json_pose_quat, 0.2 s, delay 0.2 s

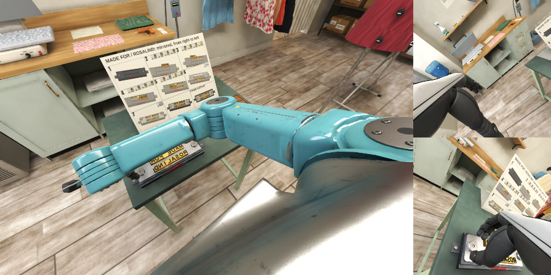R 439 -14 62, 0 0 -100, 86 -50 0, 35, tips 15 21 124, 24 71 125, 7 71 125. L 504 353 420, 0 0 -100, -100 0 0, 96, tips 15 12 123, 21 -106 124, 4 -106 125. Base. Head -38 52. Camera 119 -46 520, 49 -38 -79, -61 -79 0
{"right": {"position": [0.439, -0.014, 0.062], "rotation": [0.000, 0.867, 0.499, 0.000], "gripper": 0.035, "thumb": [0.015, 0.021, 0.124], "index": [0.024, 0.071, 0.125], "middle": [0.007, 0.071, 0.125]}, "left": {"position": [0.504, 0.353, 0.420], "rotation": [0.000, 0.707, -0.707, 0.000], "gripper": 0.096, "thumb": [0.015, 0.012, 0.123], "index": [0.021, -0.106, 0.124], "middle": [0.004, -0.106, 0.125]}, "base": [0.000, 0.000, 0.000], "head": [-0.660, 0.906]}

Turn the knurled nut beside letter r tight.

{"right": {"position": [0.440, -0.014, 0.067], "rotation": [0.000, 0.867, 0.498, -0.002], "gripper": 0.036, "thumb": [0.015, 0.021, 0.125], "index": [0.023, 0.073, 0.126], "middle": [0.006, 0.071, 0.125]}, "head": [-0.658, 0.905]}
